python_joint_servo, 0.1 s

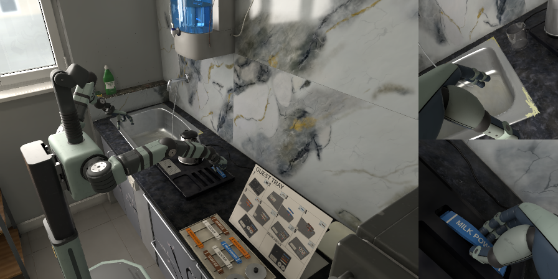R joints 98 -2 8 44 -2 -16 4, 719 -116 860, 0 20 -98, 100 2 0, 16, tips 14 24 105, 18 53 106, 2 52 105, -8 34 55. L joints 142 21 -59 107 -65 -8 -16, 435 428 1010, 4 -36 -93, -99 -10 -1, 80, tips 12 7 104, 20 -86 105, 5 -86 105, -9 -34 55. Torso joints 737. Base. Camera -200 -1294 1928, 51 70 -50, 80 -60 -3
right.servo_j([1.708, -0.027, 0.143, 0.770, -0.033, -0.284, 0.072])
right.gripper.move(0.016)
right.move_thumb(0.014, 0.024, 0.105)
right.move_index(0.018, 0.053, 0.106)
right.move_middle(0.002, 0.052, 0.105)
right.move_ring(-0.008, 0.034, 0.055)
left.servo_j([2.474, 0.361, -1.027, 1.872, -1.126, -0.134, -0.286])
left.gripper.move(0.080)
left.move_thumb(0.012, 0.007, 0.104)
left.move_index(0.020, -0.086, 0.105)
left.move_middle(0.005, -0.086, 0.105)
left.move_ring(-0.009, -0.034, 0.055)
torso.move(0.737)
base.move(0.000, 0.000, 0.000)

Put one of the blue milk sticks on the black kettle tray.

right.servo_j([1.690, -0.029, 0.143, 0.735, -0.033, -0.301, 0.072])
right.gripper.move(0.015)
right.move_thumb(0.014, 0.025, 0.105)
right.move_middle(0.003, 0.052, 0.105)
right.move_ring(-0.009, 0.034, 0.056)
left.move_thumb(0.013, 0.008, 0.105)
left.move_index(0.020, -0.085, 0.105)
left.move_ring(-0.009, -0.033, 0.055)
